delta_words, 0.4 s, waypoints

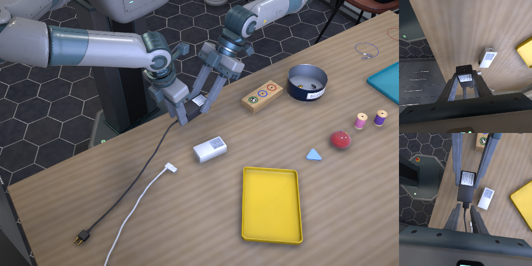R -69 803 762, 16 98 14, 67 0 -74, 30. L -12 811 821, -45 80 -40, 66 0 -75, 45. Camera 922, -1 75 66, 100 1 0

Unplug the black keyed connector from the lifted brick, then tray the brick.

R right 3 down 7 away 3 tipaway 0 L up 1 tipaway 0 close 10
